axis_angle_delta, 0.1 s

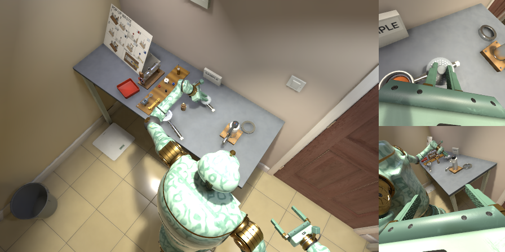R 269 -299 285, 20 91 -36, 97 -24 -7, 110. L 543 464 84, 58 -40 -71, -57 -82 0, 21. Base. Camera -176 -110 1456, 33 32 -89, 74 -67 3

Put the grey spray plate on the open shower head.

right position: 0.0 0.0 0.0
left position: -2.0 4.9 0.3; rotation: 0.04 0.06 1.00 7.5; gripper: 1.6
base: 0.0 0.0 0.0
